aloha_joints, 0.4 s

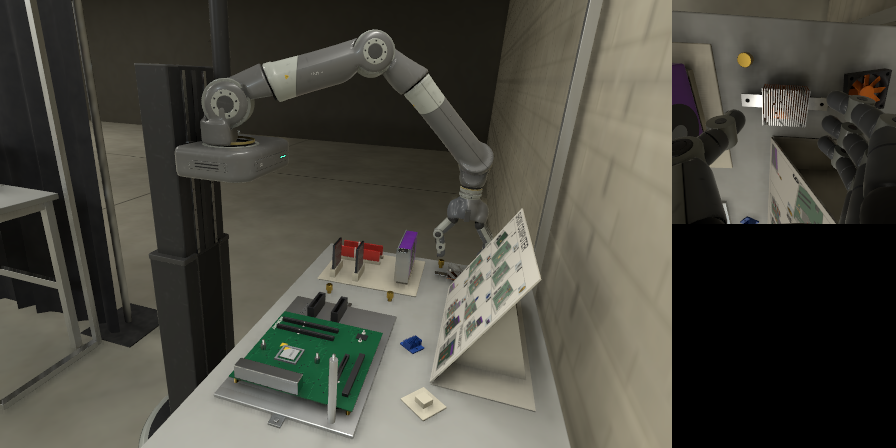R joints -24 65 -7 72 -4 51 0, 685 223 84, 0 0 -100, 100 1 0, 89, tips 0 -57 176, 30 55 178, 0 55 178, -30 55 178. Torso joints 956. Base. Camera 674 -950 566, -29 89 -34, 95 32 3
[-0.415, 1.132, -0.123, 1.264, -0.063, 0.882, -0.001, 0.59, 0.000, -0.057, 0.176, 0.030, 0.055, 0.178, 0.000, 0.055, 0.178, -0.030, 0.055, 0.178, 0.956, 0.000, 0.000, 0.000]

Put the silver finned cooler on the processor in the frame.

[-0.406, 1.207, -0.116, 1.218, -0.052, 0.848, 0.006, 0.51, 0.000, -0.052, 0.176, 0.030, 0.049, 0.178, 0.000, 0.049, 0.178, -0.030, 0.049, 0.178, 0.956, 0.000, 0.000, 0.000]
